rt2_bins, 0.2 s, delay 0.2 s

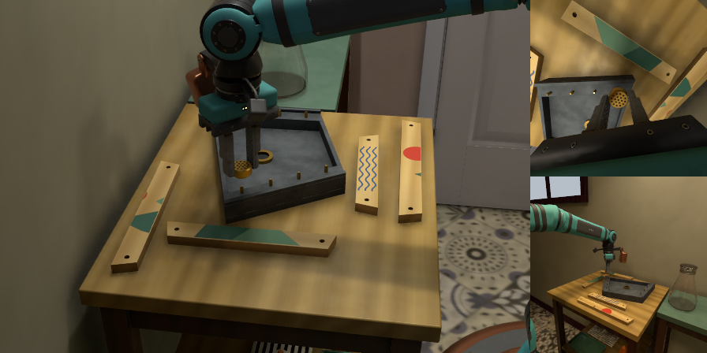R 567 201 93, 0 1 -100, 42 91 1, 32. Camera 24 991 679, 45 -71 -54, -85 -52 -2

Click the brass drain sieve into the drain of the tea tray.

0 140 95 126 129 127 138 203
